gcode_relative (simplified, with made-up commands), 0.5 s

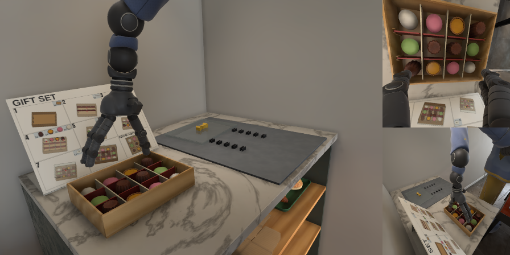R 394 -764 962, 17 11 -98, 82 54 20, 152, tips 0 -92 177, 15 91 178, -15 90 179. Base. Camera 308 -107 1225, -18 -94 -30, -98 21 -6

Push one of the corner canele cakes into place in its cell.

G91 G1 X-38.6 Y-12.2 Z35.0 A-4.2 B5.9 C-0.2 S152.3
